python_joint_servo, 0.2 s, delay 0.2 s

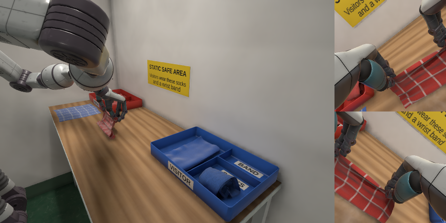R joints 84 44 -110 118 28 -63 89, 577 -95 97, -1 0 -100, 99 11 -1, 0, tips 21 47 153, 30 63 155, 5 62 154. L joints 35 37 -50 117 18 -79 50, 583 90 96, 0 0 -100, -99 11 0, 0, tips 21 -48 154, 32 -63 155, 5 -62 154. Torso joints 570. Base. Camera 262 -967 477, 56 75 -36, 80 -59 1
right.servo_j([1.465, 0.774, -1.927, 2.052, 0.488, -1.104, 1.559])
right.gripper.move(0.000)
right.move_thumb(0.021, 0.047, 0.153)
right.move_index(0.030, 0.063, 0.155)
right.move_middle(0.005, 0.062, 0.154)
left.servo_j([0.607, 0.641, -0.869, 2.038, 0.318, -1.384, 0.870])
left.gripper.move(0.000)
left.move_thumb(0.021, -0.048, 0.154)
left.move_index(0.032, -0.063, 0.155)
left.move_middle(0.005, -0.062, 0.154)
torso.move(0.570)
base.move(0.000, 0.000, 0.000)

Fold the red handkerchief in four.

right.servo_j([1.535, 0.799, -1.901, 2.116, 0.574, -1.154, 1.533])
right.move_thumb(0.025, 0.080, 0.140)
right.move_index(0.028, 0.039, 0.144)
right.move_middle(0.007, 0.052, 0.149)
left.servo_j([0.657, 0.644, -0.842, 2.100, 0.379, -1.483, 0.865])
left.move_thumb(0.025, -0.082, 0.139)
left.move_index(0.028, -0.041, 0.145)
left.move_middle(0.007, -0.051, 0.148)
